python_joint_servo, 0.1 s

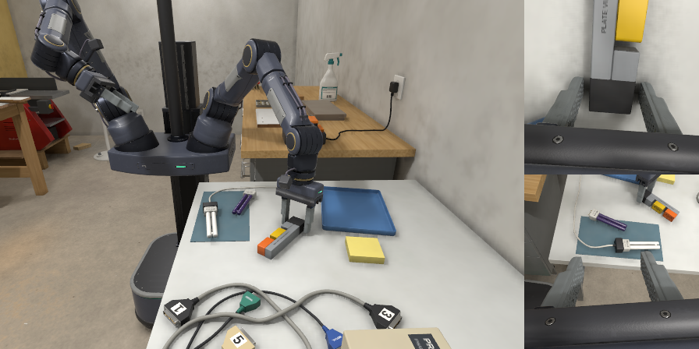R joints -25 19 -11 99 43 61 69, 431 15 292, 0 81 -59, 97 15 20, 58. L joints 20 48 -14 66 -4 55 118, 552 457 18, 7 -4 -100, -57 -82 0, 56. Torso joints 474. Camera 1281 383 479, -91 -2 -40, -2 100 1
right.servo_j([-0.428, 0.326, -0.197, 1.734, 0.744, 1.062, 1.201])
right.gripper.move(0.058)
left.servo_j([0.343, 0.832, -0.247, 1.158, -0.067, 0.959, 2.065])
left.gripper.move(0.056)
torso.move(0.474)

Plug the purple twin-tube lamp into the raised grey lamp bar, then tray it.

right.servo_j([-0.526, 0.394, -0.173, 1.692, 0.635, 0.997, 1.228])
left.servo_j([0.444, 0.778, -0.152, 1.230, 0.029, 0.866, 1.947])
